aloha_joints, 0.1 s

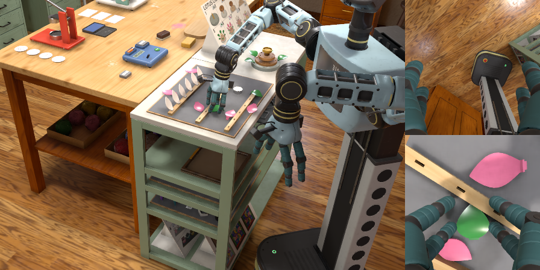R joints 36 92 -60 126 -111 63 -43, 376 -368 893, 18 -2 -98, -12 -99 0, 39, tips 19 -28 131, 19 27 131, -19 28 131, -19 -29 131. L joints -14 128 26 99 -53 90 -53, 431 349 1190, 0 0 -100, 24 -97 0, 112, tips 19 66 131, 19 -66 131, -19 -66 131, -19 66 131. Torso joints 737. Base. Camera 855 1163 1918, -22 -78 -59, -97 25 3
[-0.253, 2.230, 0.445, 1.726, -0.921, 1.579, -0.931, 1.00, 0.019, 0.066, 0.131, 0.019, -0.066, 0.131, -0.019, -0.066, 0.131, -0.019, 0.066, 0.131, 0.627, 1.603, -1.041, 2.195, -1.940, 1.093, -0.754, 0.35, 0.019, -0.028, 0.131, 0.019, 0.027, 0.131, -0.019, 0.028, 0.131, -0.019, -0.029, 0.131, 0.737, 0.000, 0.000, 0.000]

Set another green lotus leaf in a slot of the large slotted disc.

[-0.253, 2.230, 0.445, 1.725, -0.922, 1.579, -0.932, 1.00, 0.019, 0.066, 0.131, 0.019, -0.066, 0.131, -0.019, -0.066, 0.131, -0.019, 0.066, 0.131, 0.629, 1.610, -1.038, 2.201, -1.934, 1.095, -0.755, 0.35, 0.019, -0.027, 0.132, 0.019, 0.028, 0.131, -0.019, 0.026, 0.131, -0.019, -0.028, 0.131, 0.737, 0.000, 0.000, 0.000]
